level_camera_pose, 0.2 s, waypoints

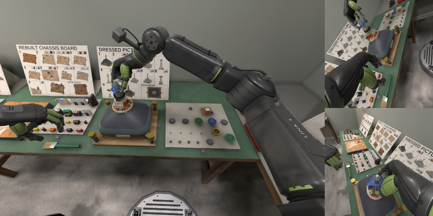R -170 283 374, -37 85 -37, -69 1 73, 25, tips 15 18 125, 15 72 125, 7 44 67, -10 42 59, -21 41 54. L -378 356 216, -1 100 1, -73 0 -68, 41, tips 15 -19 124, 24 -75 125, 7 -75 125, -10 -40 66, -22 -40 59. Base. Head 2 47. Camera 525, 0 73 68, 100 0 0
R457571343463585463431501573025t500500500i500500500m500500500r500500500l500500500 L406589304499600501427500432041t500500500i500500500m500500500r500500500l500500500 B500500500 E500500

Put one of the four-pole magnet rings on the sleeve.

R457572343463585463431501573010t500504500i500496500l501500500
